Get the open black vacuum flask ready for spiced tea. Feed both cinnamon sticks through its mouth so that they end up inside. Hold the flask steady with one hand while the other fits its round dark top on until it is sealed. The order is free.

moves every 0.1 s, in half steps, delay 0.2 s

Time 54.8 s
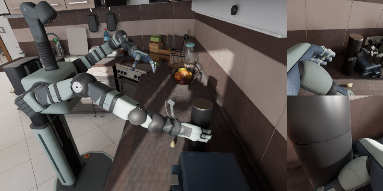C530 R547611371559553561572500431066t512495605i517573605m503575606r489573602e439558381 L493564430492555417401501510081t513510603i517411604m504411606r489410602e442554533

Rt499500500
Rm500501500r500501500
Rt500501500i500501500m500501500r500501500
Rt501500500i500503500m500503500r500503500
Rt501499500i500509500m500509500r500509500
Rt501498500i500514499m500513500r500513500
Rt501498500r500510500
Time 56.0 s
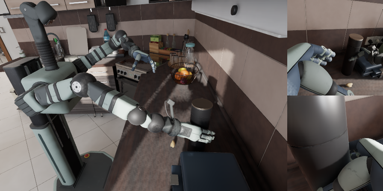C530 R546611370559553561572500431081t513489603i518589604m503589605r489589603e439558381 L493564430492555417401501510081t513510603i517411604m504411606r489410602e442554533

R439466440
R439466440
R443470444
R451474451
R462478464
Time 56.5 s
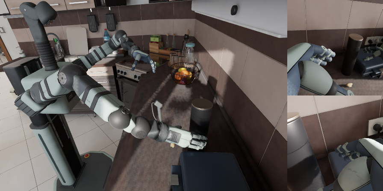C530 R533603356559553561572500430081t513490603i518589604m503590605r489590602e432547375 L493564430492555417401501510081t513510603i517411604m504411606r489410602e442554533

R471484474
R485490487
hold
hold
hold
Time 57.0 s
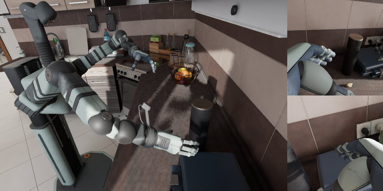C530 R524599347559553561572500431081t513490603i518589604m503590605r489590602e428543370 L493564430492555417401501510081t513510603i517411604m504411606r489410602e442554533

hold
hold
R496498504
hold
hold
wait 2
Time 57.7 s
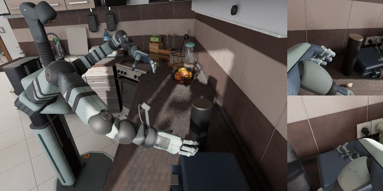C530 R524599348559553561572500431081t513490603i518589604m503590605r489590602e428542370 L493564430492555417401501510081t513510603i517411604m504411606r489410602e442554533

hold
hold
hold
hold
hold
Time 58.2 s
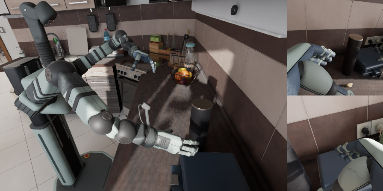C530 R524599348559553561572500431081t513490603i518589604m503590605r489590602e428542370 L493564430492555417401501510081t513510603i517411604m504411606r489410602e442554533

hold
hold
hold
hold
hold
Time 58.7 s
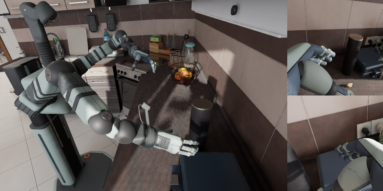C530 R524599348559553561572500431081t513490603i518589604m503590605r489590602e428542370 L493564430492555417401501510081t513510603i517411604m504411606r489410602e442554533

done
